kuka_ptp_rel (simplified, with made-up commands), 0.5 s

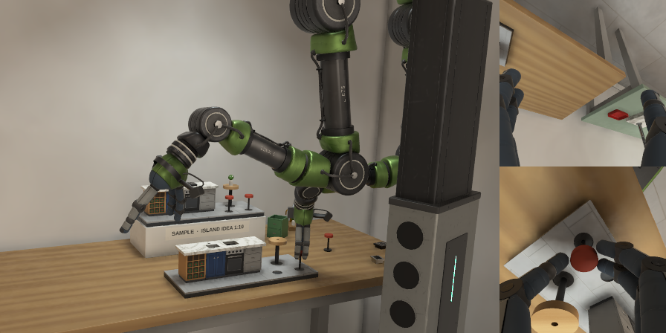R joints -57 -13 97 -38 -96 -74, 287 -27 71, 0 2 -100, -65 76 1, 30, tips 0 -24 145, 12 23 146, -12 23 147. L joints 66 -17 131 -6 -69 -137, 262 541 273, 40 7 -91, -17 98 0, 126, tips 0 75 145, 12 -74 147, -12 -74 147. Torso joints 837. Base. Camera -629 1223 580, 66 -73 -17, -73 -68 4

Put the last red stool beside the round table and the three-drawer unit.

R: PTP_REL {A1 2.11, A2 -2.32, A3 6.95, A4 -0.80, A5 -1.40, A6 -5.79}
R: GRIP(51.9)
R: SET_thumb({thumb_x 0.0, thumb_y -5.0, thumb_z 0.0})
R: SET_index({index_x 0.0, index_y 4.9, index_z 0.0})
R: SET_middle({middle_x 0.0, middle_y 4.8, middle_z 0.0})
